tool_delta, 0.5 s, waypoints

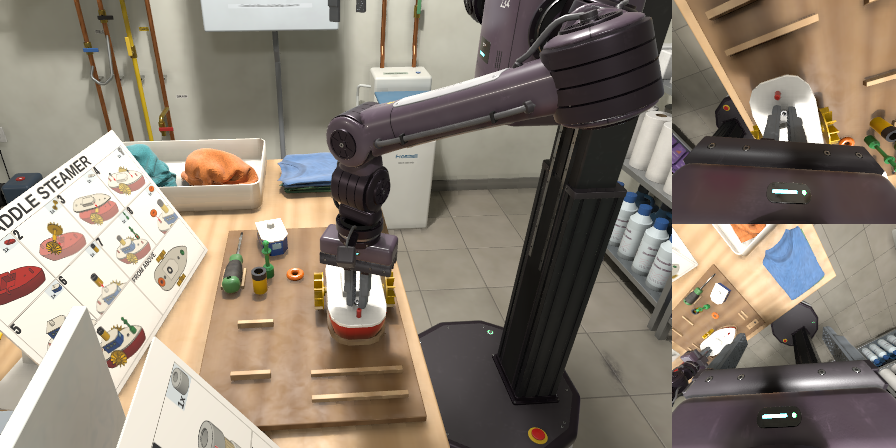R 26 178 1105, 0 100 0, 47 0 88, 110. L 34 534 621, 0 100 0, -95 0 33, 10. Base. Camera 615, 0 53 85, 100 0 0

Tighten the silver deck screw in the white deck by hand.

R500500500 L500500499500500496515 B500500500
